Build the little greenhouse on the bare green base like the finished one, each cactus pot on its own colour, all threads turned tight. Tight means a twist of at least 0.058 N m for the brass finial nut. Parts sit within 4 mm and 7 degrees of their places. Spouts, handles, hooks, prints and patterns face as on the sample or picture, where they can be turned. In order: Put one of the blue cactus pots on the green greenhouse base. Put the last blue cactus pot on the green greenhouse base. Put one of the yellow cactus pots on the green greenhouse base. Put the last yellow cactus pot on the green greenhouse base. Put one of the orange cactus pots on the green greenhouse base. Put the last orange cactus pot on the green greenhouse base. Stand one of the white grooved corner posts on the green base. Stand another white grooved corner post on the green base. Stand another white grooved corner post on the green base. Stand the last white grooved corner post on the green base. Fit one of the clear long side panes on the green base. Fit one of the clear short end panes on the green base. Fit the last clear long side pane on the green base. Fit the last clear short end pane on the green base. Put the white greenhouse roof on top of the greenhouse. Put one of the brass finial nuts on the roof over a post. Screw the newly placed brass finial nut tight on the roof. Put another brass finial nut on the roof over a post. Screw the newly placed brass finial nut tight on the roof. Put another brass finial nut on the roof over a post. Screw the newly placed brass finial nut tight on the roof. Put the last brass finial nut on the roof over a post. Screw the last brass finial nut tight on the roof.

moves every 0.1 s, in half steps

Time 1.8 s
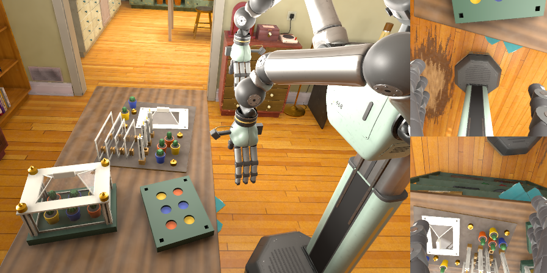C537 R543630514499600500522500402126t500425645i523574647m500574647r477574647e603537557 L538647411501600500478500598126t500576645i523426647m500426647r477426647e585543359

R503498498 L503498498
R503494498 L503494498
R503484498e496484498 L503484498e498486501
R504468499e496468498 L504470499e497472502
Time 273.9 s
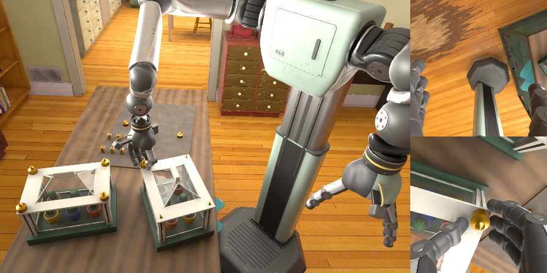C537 R464668428500600501429499570025t500479645i523519647m500521647r477519647e470555490 L584617341501600501409501541126t500576645i523426647m500426647r477426647e655530356

Rt500505500i500495500m500501499r500495500
Rt500505498i500497499m500493498r500497499
Rt500511495i500495498m500488497r500495498
Rt500516492i500493496m500485495r500493496
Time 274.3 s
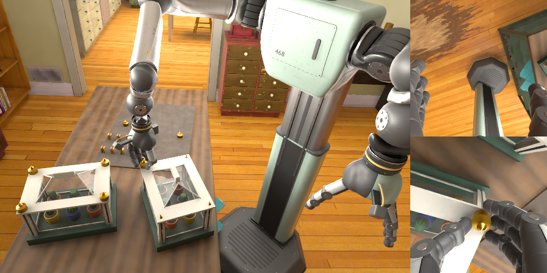C537 R464668427499600500430499571022t500483644i523514646m500522647r477514646e470555490 L584617341501600501409501541126t500576645i523426647m500426647r477426647e655530356

R500498503500506500500m500485496r500494497
R501498502503528500500t500515493i500495498m500483495r500495498
R501498502503552500500t500514494r500497500
R501498502504560502500t500513495
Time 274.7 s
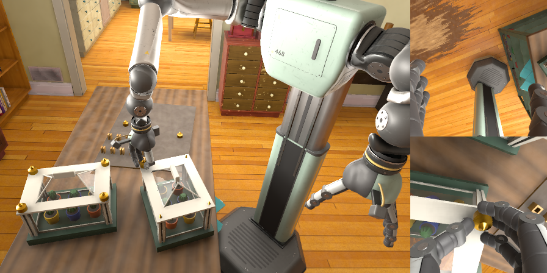C537 R464668427499600502441498580020t500486643i523508643m500523647r477508643e470557489 L584617341501600501409501541126t500576645i523426647m500426647r477426647e655530356

R500498503504560502500m500481494
R498498501504560502500
R498498501504558502500
R500498503503556500500
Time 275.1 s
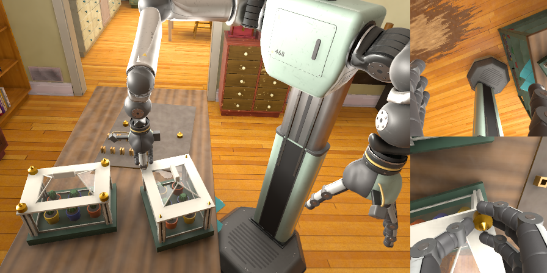C537 R464669427500600505487495599020t500486643i523507643m500523648r477507643e470560488 L584617341501600501409501541126t500576645i523426647m500426647r477426647e655530356

R498498504500558500500
R498498504500558500500
R498498504500558500500
R498498504500558500500
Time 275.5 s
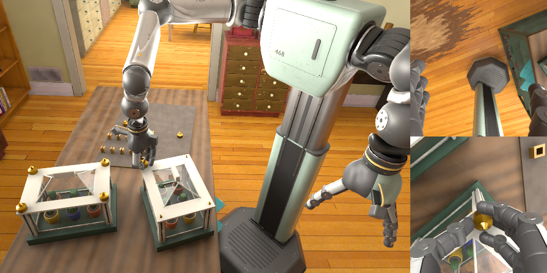C537 R463668427503600505530494595020t500486643i523507643m500524648r477507643e469564490 L584617341501600501409501541126t500576645i523426647m500426647r477426647e655530356

R498498504502558499500
R499498506502558499500
R499498506501558502500i500499501m500479494r500499500
R499498506501558502500e499496498
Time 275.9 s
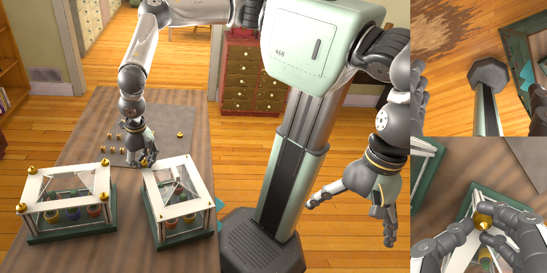C537 R463668427505600504564493577020t500486643i523507643m500524648r477507643e468567492 L584617341501600501409501541126t500576645i523426647m500426647r477426647e655530356

R499498506500558500500
R501498507500558500500
R501500507500558500500
R501500507502558499500
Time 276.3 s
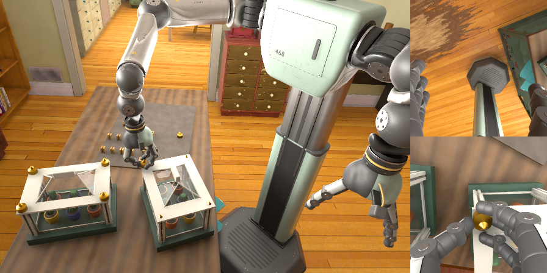C537 R462668428507600501593493537020t500486643i523506644m500523648r477506643e468568494 L584617341501600501409501541126t500576645i523426647m500426647r477426647e655530356

R501498507502558499500
R502498506500558500500e498512514
R503498508500558500500t500513495i500499499m500479492r500499500e496500508
R503498508500558500500e498490507
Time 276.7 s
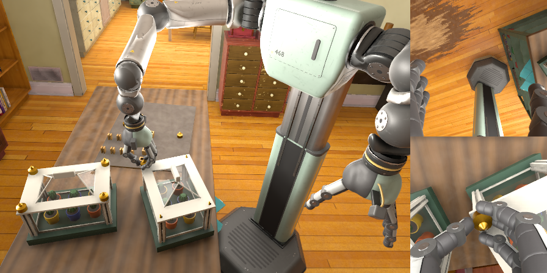C537 R462668428508600499600492494020t500486644i523506644m500523648r477506643e467569497 L584617341501600501409501541126t500576645i523426647m500426647r477426647e655531356

R504498505500558500500
R505498506500558500500
R503500508500558500500
R505500506500558500500
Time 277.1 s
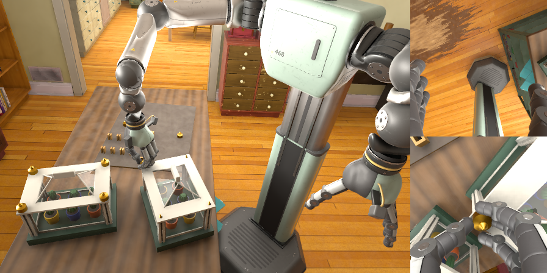C537 R462668429507600496590492458020t500485644i523505643m500523648r477505643e466570501 L584617341501600501409501541126t500576645i523426647m500426647r477426647e655531356

R504498505502556499500
R502498503499544498500
R504498502499530498500
R501498502500486500500
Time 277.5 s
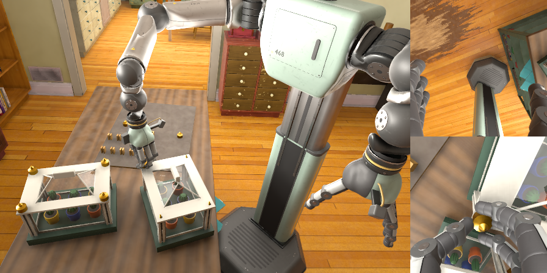C537 R462668430506600494569492428020t500485644i523505643m500523648r477505643e466573503 L584617341501600501409501541126t500576645i523426647m500426647r477426647e655531356

hold
hold
hold
hold
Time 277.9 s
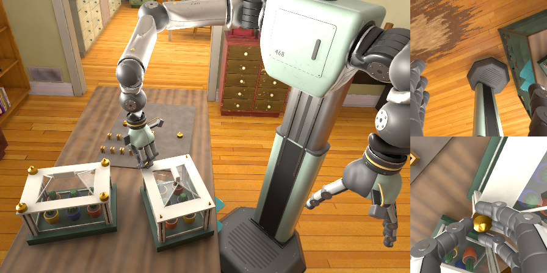C537 R462668429506600495575492435020t500485644i523505643m500523648r477505643e466572502 L584617341501600501409501541126t500576645i523426647m500426647r477426647e655531356

R502496503500516503500t500508498i500503502m500482494r500503501
R502496503500532503500t500504499i500505502m500484495r500505502
R504496505498540501500
R504496505498542501500t500506498i500502501
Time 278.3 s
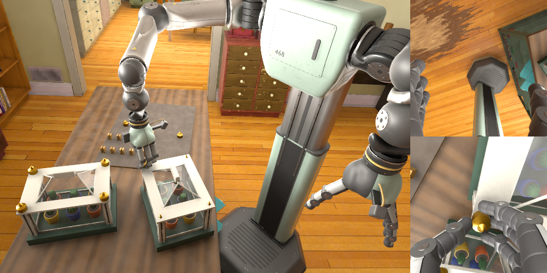C537 R463668430503600493558492419021t500484645i523509645m500522648r477509645e466573504 L584617341501600501409501541126t500576645i523426647m500426647r477426647e655531356

R501498504500528500500t500509497i500499500m500484495r500500499
Rt500511496m500483494r500498499
Rt500513495i500497499m500482494r500497499
Rt500514494i500497498m500481493r500497499
Rt500511495i500498499m500485495
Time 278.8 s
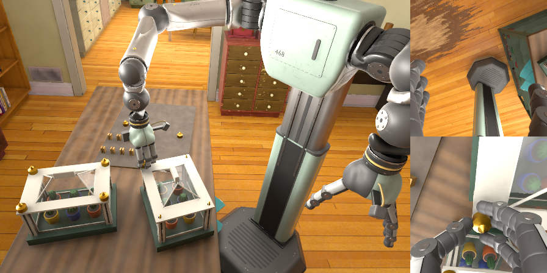C537 R463668430503600493551493415020t500485645i523506643m500522648r477507644e466574504 L584617341501600501409501541126t500576645i523426647m500426647r477426647e655531356

Rt500504499i500501500m500495499r500501500
R500496500501500502500t500499500i500502501m500499500
R502496499502500503500t500498500i500503501m500500499r500503500
Ri500503501m500500499r500503500
R503496500503500500500t500499500i500503501m500501500e502486483
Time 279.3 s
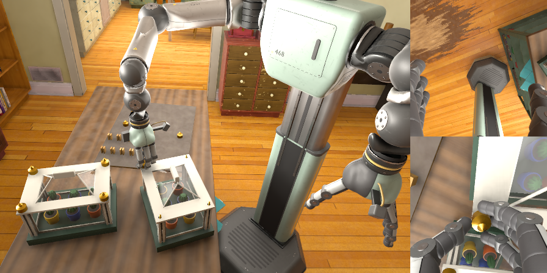C537 R463668429502600494552494415024t500482645i523508644m500524648r477508644e466574503 L584617341501600501409501541126t500576645i523426647m500426647r477426647e655531356

R503496500504500502500t500497500i500504501m500503500r500504501e504484482
R503496500t500493500i500510501m500505500r500509502e502484480
R504498502504500502500t500489499i500514501m500506499r500514502
Rt500491500i500512501m500503499
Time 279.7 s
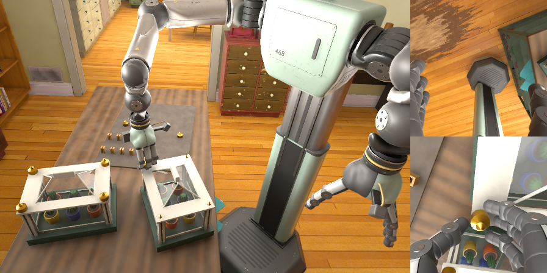C537 R463668429501600497552497414032t500478645i523515645m500527648r477515645e466570500 L584617341501600501409501541126t500576645i523426647m500426647r477426647e655530356

Rt500496500i500508501m500500499r500508501
R500498503m500498499
Rm500497500r500502501
R501496502
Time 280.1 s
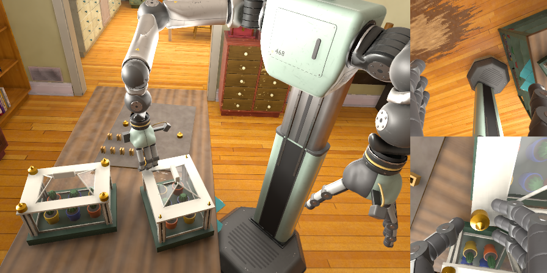C537 R463667429501600498552498414038t500472645i523525647m500528647r477525646e466570499 L584617341501600501409501541126t500576645i523426647m500426647r477426647e655530356

R502482503i500501500r500501500e502480499
R502466506m500499500e499462498
R506456523500490500500e495448517
R513456543500480500500e494448535
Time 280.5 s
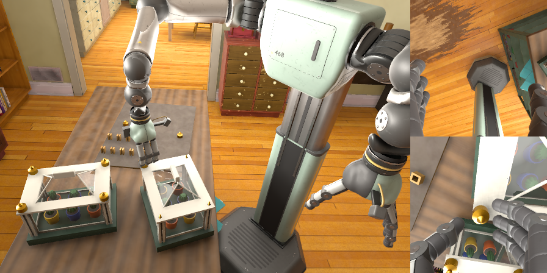C537 R464662431500600498554498416036t500472645i523526647m500526647r477526647e466563501 L584617341501600501409501541126t500576645i523426647m500426647r477426647e655531356

R519478566500470500500e492468555
R523506584500464500500
R524518588500462500500
R524524588500464500500
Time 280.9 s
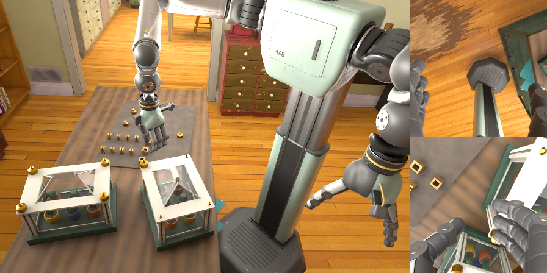C537 R468660444500600498571498430036t500472645i523526647m500526647r477526646e464560516 L585617341501600501409501541126t500576645i523426647m500426647r477426647e655531356

R524526585502464499500
R524530585502462499500
R524530583500462500500
R526532584500464500500
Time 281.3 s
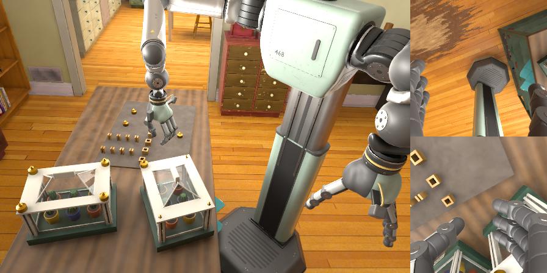C537 R472666463501600498588499452036t500472645i523526647m500526647r477526646e465563532 L584617341501600501409501541126t500576645i523426647m500426647r477426647e655531356

R524532583500464500500
R524534583500462500500
R523534581500462500500
R523534581500464500500
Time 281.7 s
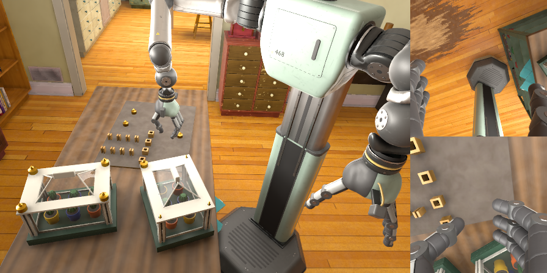C537 R478675483501600498598499482036t500472645i523526647m500526647r477526646e469567547 L584617341501600501409501541126t500576645i523426647m500426647r477426647e655531356

R523536581500464500500e529522569
R523538581500462500500e533524568
R523538578500462500500e534518562
R522536577500464500500e537516557
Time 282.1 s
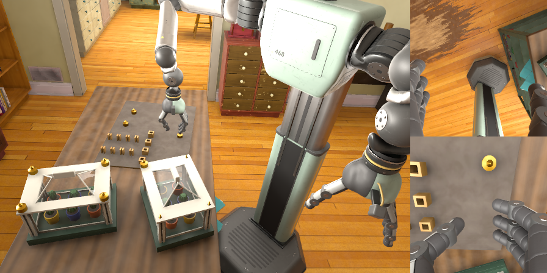C537 R482682498501600499600499506036t500472645i523526647m500526647r477526646e476571562 L584617341501600501409501541126t500576645i523426647m500426647r477426647e655531356

R520536571500468500500e535512551
R519532559500472500500e531510542
R514528547500476500500
R510524535500482500500
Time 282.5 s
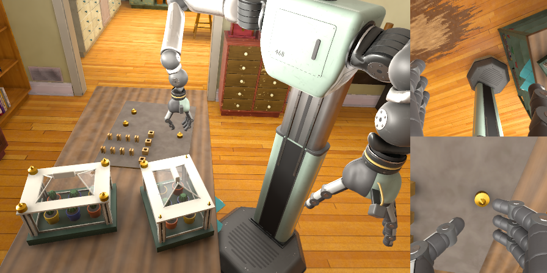C537 R486690512501600500596499529036t500472645i523526647m500526647r477526646e483573572 L584617342501600501409501541126t500576645i523426647m500426647r477426647e654531356

R506520521500490500500
R503516508500496500500
R503508500
hold
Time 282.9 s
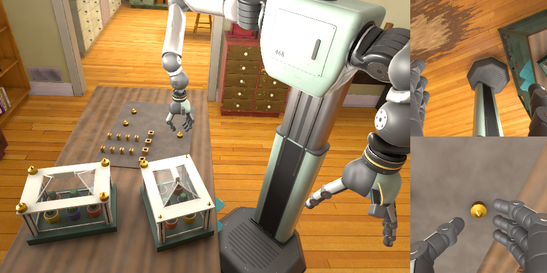C537 R487694515501600500594499535036t500472645i523526647m500526647r477526646e483574573 L584617342501600501409501541126t500576645i523426647m500426647r477426647e654531356

hold
hold
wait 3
R502500499
hold
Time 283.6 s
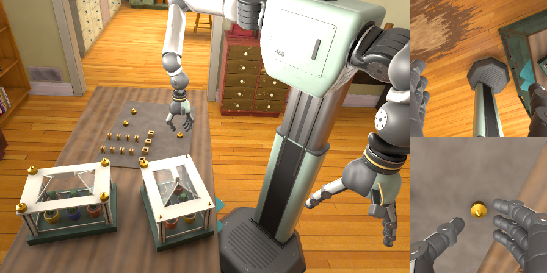C537 R487694515501600500594499535036t500472645i523526647m500526647r477526646e483574573 L584617341501600501409501541126t500576645i523426647m500426647r477426647e654531356

hold
hold
R501510502498498501500
R501524502
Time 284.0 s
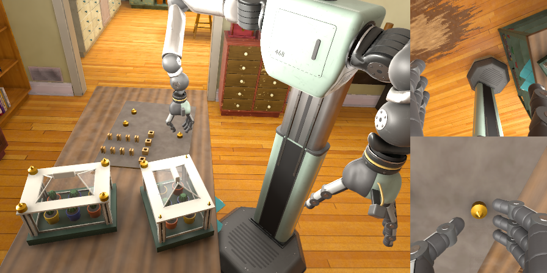C537 R487696515501600499593500536036t500472645i523526647m500526647r477526646e483574572 L584617341501600501409501541126t500576645i523426647m500426647r477426647e654531356

R502532503
R501534502t500502500i500498500m500498500r500499500
R501528502i500499500
R502518499t500507498i500496499m500496499r500496499
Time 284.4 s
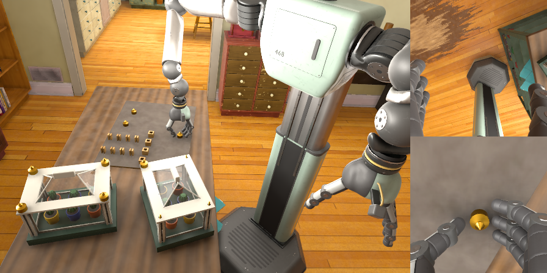C537 R487703515501600499593500536034t500473645i523525647m500525647r477525646e480577569 L584617341501600501409501541126t500576645i523426647m500426647r477426647e654531356

R503508500t500501500i500499500m500499500r500500501
Rt500505499i500497500m500497500r500497500
Rt500499500i500500501m500500501r500500501
Rt500500501i500499500m500499500r500498500
Rt500503501i500496500m500496500r500496500
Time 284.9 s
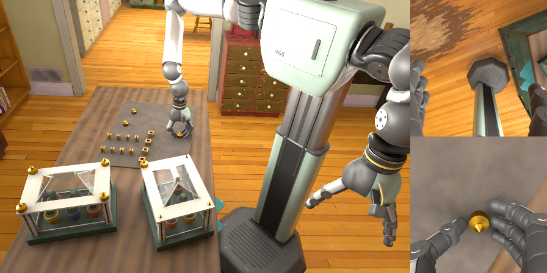C537 R487704515501600499593500536029t500476645i523523647m500523647r477523647e480577568 L584617342501600501409501541126t500576645i523426647m500426647r477426647e654531356

Ri500495500m500494500r500494500
Rt500505500i500495500r500494500
Rt500501500i500499500m500499500r500499500
Rt500506498i500498499m500497498r500498499
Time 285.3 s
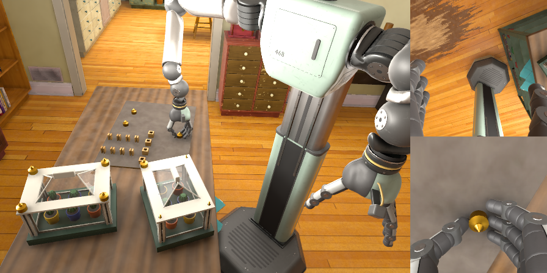C537 R487704515501600499593500536023t500479645i523518647m500520647r477517647e480577568 L584617341501600501409501541126t500576645i523426647m500426647r477426647e654531356

Rt500511496i500496498m500493497r500496498
Rt500515494i500494498m500491497r500494498
Rt500512495m500490497r500495498
Rt500511496i500496499m500487496r500496499
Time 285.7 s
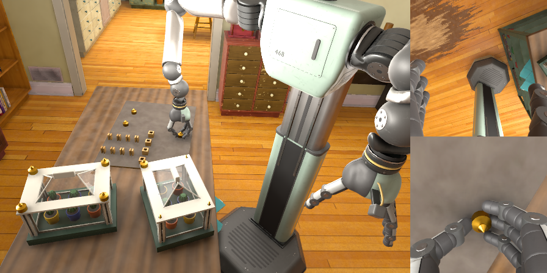C537 R487704515501600499593500536020t500484643i523513645m500522647r477512645e480577568 L584617341501600501409501541126t500576645i523426647m500426647r477426647e654531356

Rm500485495r500497499
hold
Rm500484495
R501496502
R501484502
R502470496501498502500
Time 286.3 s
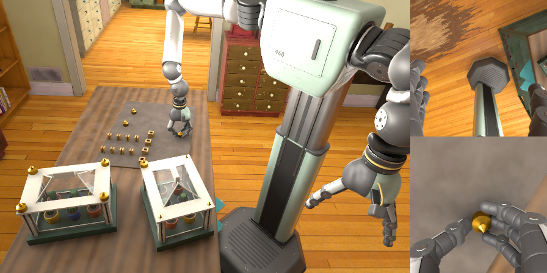C537 R487702515501600499593500536020t500484643i523511644m500522647r477510644e480577569 L584617341501600501409501541126t500576645i523426647m500426647r477426647e654531356

R504458479501486502500
R508450458500474500500
R510448441500468500500
R511448433500466500500
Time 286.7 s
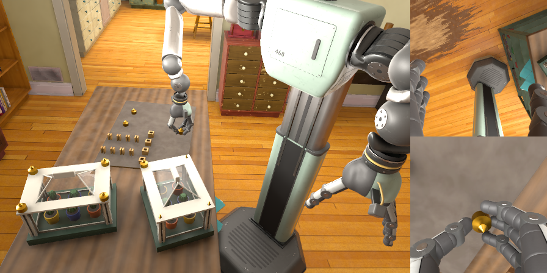C537 R488692507500600499586501551020t500484643i523511644m500522647r477510644e478575567 L584617342501600500409501541126t500576645i523426647m500426647r477426647e654531356

R511450430502464499500
R510452429502464499500
R508454430500464500500
R511454430500464500500
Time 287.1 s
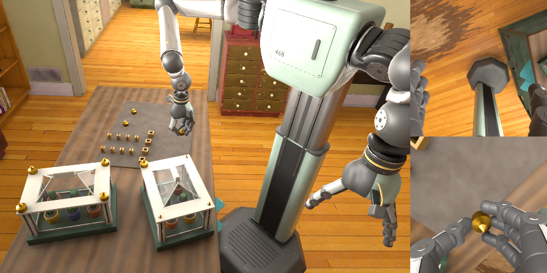C537 R490682491500600500569500572020t500484643i523511644m500522647r477510644e471574553 L584617341501600501409501541126t500576645i523426647m500426647r477426647e654531356

R513454429500464500500
R510454429500464500500
R510454429500464500500
R510456429500466500500
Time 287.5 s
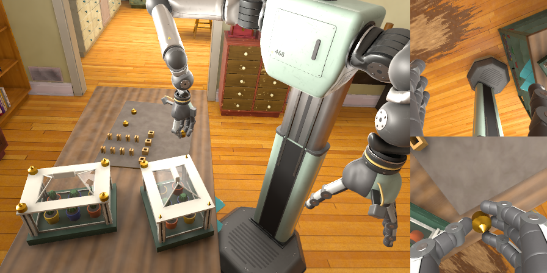C537 R492672476500600500547500588020t500484643i523511644m500522647r477510644e466571537 L584617341501600501409501541126t500576645i523426647m500426647r477426647e655531356

R512458427500464500500e486466411
R512458427500464500500e489454409 Le496500498
R510458429500466500500e497460418
R511460430500466500500e504460418
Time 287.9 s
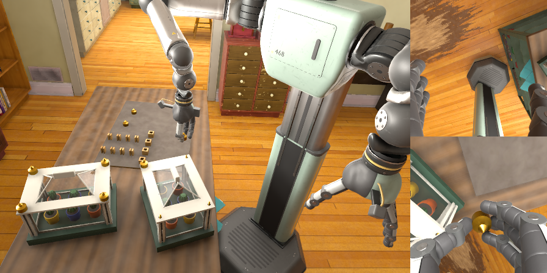C537 R494663459500600500522500598020t500484643i523511644m500522647r477510644e464563519 L584617341501600501409501541126t500576645i523426647m500426647r477426647e655531356

R510466436500468500500e506452427
R508472445498474501500t500508497i500499500m500483494
R507484457498480501500
R505498471500484500500
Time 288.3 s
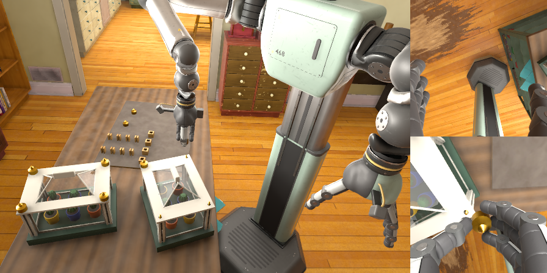C537 R496658447499600500502500600020t500484643i523511644m500522647r477510644e466556505 L584617341501600501409501541126t500576645i523426647m500426647r477426647e655531356

R502508486
R500512497499490498500
R500508503500454500500
R501502504500414500500
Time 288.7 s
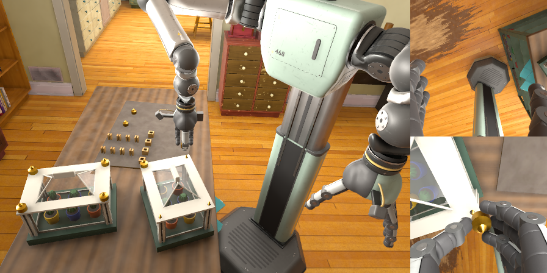C537 R496660444499600501483499599020t500484644i523510644m500522647r477510644e466557503 L584617341501600501409501541126t500576645i523426647m500426647r477426647e655531356

R502498503500396500500e504482492
R501498504500400500500
R500498503498436501500
R501498502500476500500
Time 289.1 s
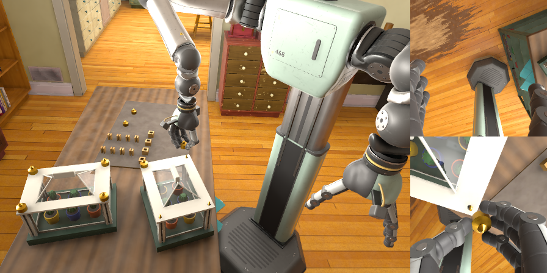C537 R497660444498600500427499568020t500484644i523510644m500521647r477510644e467554502 L585617341501600501409501541126t500576645i523426647m500426647r477426647e655531356

R500498503500496500500
hold
R501500502500500500500
R504504499500490500500
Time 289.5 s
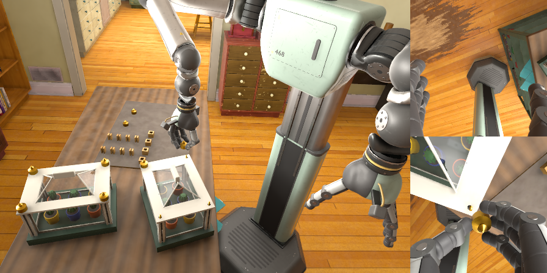C537 R497660444498600500425499566020t500484644i523510644m500521647r477510644e467554501 L584617341501600501409501541126t500576645i523426647m500426647r477426647e655531356

R506508495500480500500
R509510493500474500500
R511514491500472500500
R508518494498478501500
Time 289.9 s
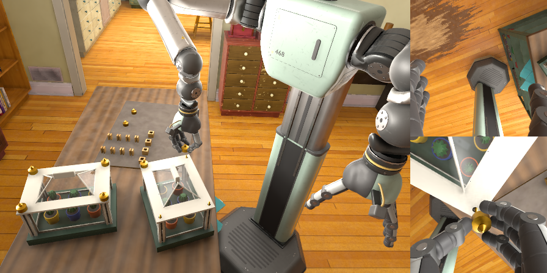C537 R498662442498600500414499552020t500484644i523510644m500521647r477510644e467555498 L584617341501600501409501541126t500576645i523426647m500426647r477426647e655531356

R506518498497486500500
R501516502
R500514503500498500500
R500512503
